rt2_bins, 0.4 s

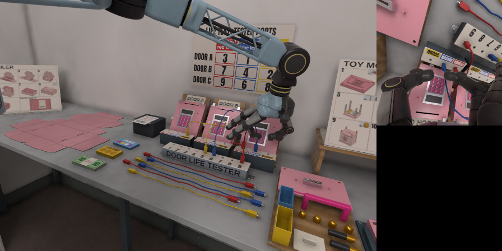R 832 400 120, 5 24 -97, -94 35 3, 20, tips 0 -23 158, 30 124 157, 0 21 160, -30 124 157. Base. Camera 375 -188 402, 27 90 -34, 96 -27 5

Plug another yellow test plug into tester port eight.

0 130 126 154 114 134 128 221 128 128 128 128 128 128 128 128 128 128 128 128 128 128 128
